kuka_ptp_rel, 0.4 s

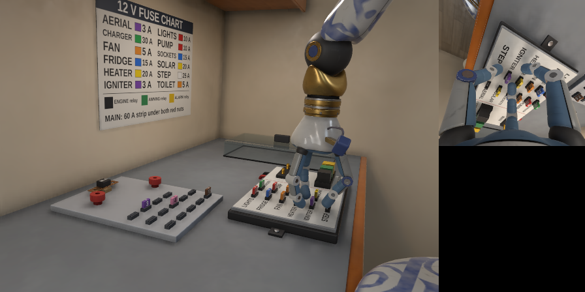R joints 23 9 4 133 -1 38 -32, 359 -103 49, 0 0 -100, 97 24 0, 37, tips 0 -26 146, 23 13 147, -23 13 147. Torso joints 504. Base. Camera 145 435 254, 61 -76 -21, -77 -63 5

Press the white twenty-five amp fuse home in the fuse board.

PTP_REL {A1 -0.70, A2 -0.96, A3 0.36, A4 0.48, A5 -0.08, A6 0.46, A7 1.12}
GRIP(39.0)
SET_base({forward 0.1, left -0.5, turn_left -0.09})
